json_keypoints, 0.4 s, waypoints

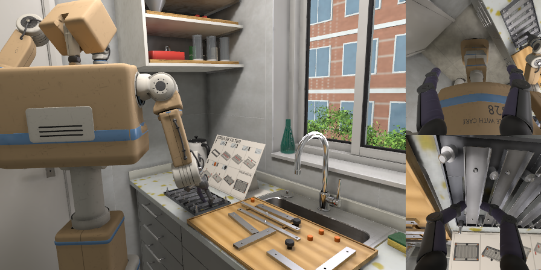R 303 -415 22, 18 -25 -95, 82 57 0, 23, tips 0 -21 145, 0 19 146. L 284 14 504, 0 0 -100, 0 -100 0, 126, tips 0 75 146, 0 -74 147. Base. Camera -894 -419 552, 99 1 -17, 0 -100 -4
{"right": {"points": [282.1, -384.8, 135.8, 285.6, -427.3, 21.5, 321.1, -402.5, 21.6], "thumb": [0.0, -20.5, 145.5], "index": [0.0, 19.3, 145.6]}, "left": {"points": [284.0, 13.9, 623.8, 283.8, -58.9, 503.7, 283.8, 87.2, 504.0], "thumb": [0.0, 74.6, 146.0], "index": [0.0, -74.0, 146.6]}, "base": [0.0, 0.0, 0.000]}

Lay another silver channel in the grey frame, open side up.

{"right": {"points": [282.6, -384.8, 135.6, 284.5, -428.4, 21.4, 322.8, -401.6, 21.4], "thumb": [0.0, -23.2, 145.8], "index": [0.0, 21.9, 145.8]}, "left": {"points": [284.1, 13.9, 623.8, 284.0, -59.0, 503.7, 284.1, 87.1, 503.9]}}
